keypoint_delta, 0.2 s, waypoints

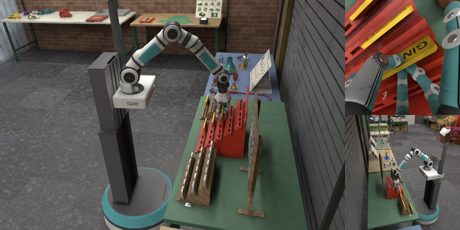R 281 976 1558, 4 100 0, 97 -3 -22, 7, tips 0 -11 147, 94 -30 144, 7 9 147, -7 9 147, -89 -29 145. Base. Camera 1144, -2 54 84, 100 5 0

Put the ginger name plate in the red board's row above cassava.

R500500500496500501505499499t500499499i501500499m501500499r499501499l500500500 B500500500
